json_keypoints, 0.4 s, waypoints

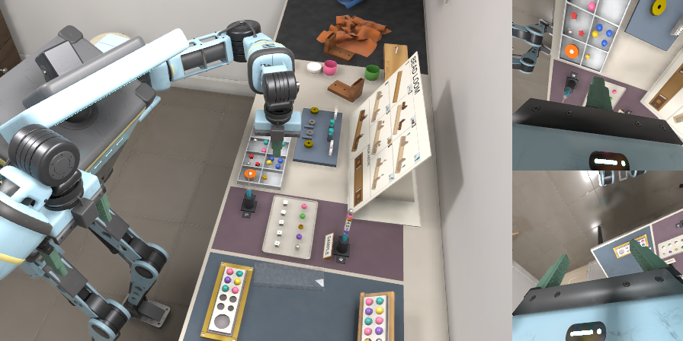R 326 -236 336, 0 0 -100, 0 100 0, 110. L 466 296 128, 1 0 -100, 93 36 1, 0. Base. Camera 790 -550 1031, -28 62 -73, 91 42 0
{"right": {"points": [325.9, -236.3, 456.3, 325.9, -301.2, 336.3, 325.9, -171.2, 336.4]}, "left": {"points": [465.2, 295.3, 247.7, 475.6, 299.1, 127.8, 456.9, 292.0, 127.6]}, "base": [0.0, 0.0, 0.000]}

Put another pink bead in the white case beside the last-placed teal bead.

{"right": {"points": [325.5, -236.1, 456.7, 325.5, -301.1, 336.7, 325.6, -171.1, 336.7]}, "left": {"points": [406.6, 377.5, 213.9, 416.8, 380.3, 94.0, 397.4, 375.4, 93.9]}, "base": [-0.1, 0.2, 0.000]}
